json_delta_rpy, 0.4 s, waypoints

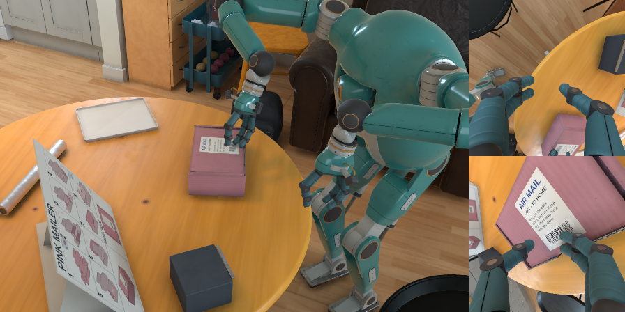R 501 -76 103, 43 18 -88, -82 -33 -47, 40, tips 0 -29 146, 12 28 147, -12 29 147. L 473 293 162, 20 -4 -98, 96 -17 21, 40, tips 0 29 146, 12 -28 147, -12 -28 147. Base. Camera 1098 989 970, -39 -69 -60, -88 46 4

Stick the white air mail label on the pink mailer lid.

{"right": {"position": {"x": 0.0, "y": -0.3, "z": 5.8}, "rotation": {"roll": 0.1, "pitch": 0.0, "yaw": 0.0}, "grip": 0.35, "thumb": {"thumb_x": 0.0, "thumb_y": -0.1, "thumb_z": 0.0}, "index": {"index_x": 0.0, "index_y": 6.0, "index_z": 1.0}, "middle": {"middle_x": 0.0, "middle_y": 3.6, "middle_z": 1.0}}, "left": {"position": {"x": 0.1, "y": 0.1, "z": 0.1}, "grip": 0.32, "thumb": {"thumb_x": 0.0, "thumb_y": -0.2, "thumb_z": -0.1}, "index": {"index_x": 0.0, "index_y": 0.1, "index_z": 0.1}, "middle": {"middle_x": 0.0, "middle_y": 0.3, "middle_z": -0.1}}}
